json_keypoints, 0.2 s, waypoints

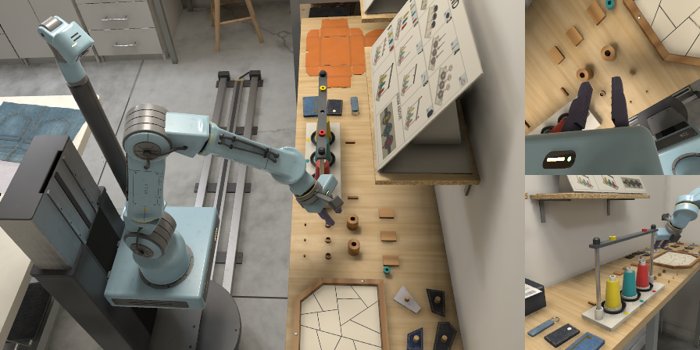R 546 6 134, 52 -20 -83, -44 -89 -6, 29. Base. Camera 538 -698 1169, -13 63 -77, 99 9 -10
{"arm": {"points": [483.4, 30.5, 232.7, 557.3, 27.9, 135.0, 535.5, -16.1, 132.1]}, "base": [0.0, 0.0, 0.000]}

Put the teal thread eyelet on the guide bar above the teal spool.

{"arm": {"points": [529.9, 29.7, 211.5, 601.7, 7.3, 114.8, 569.6, -30.0, 112.1]}, "base": [0.0, 0.1, 0.000]}
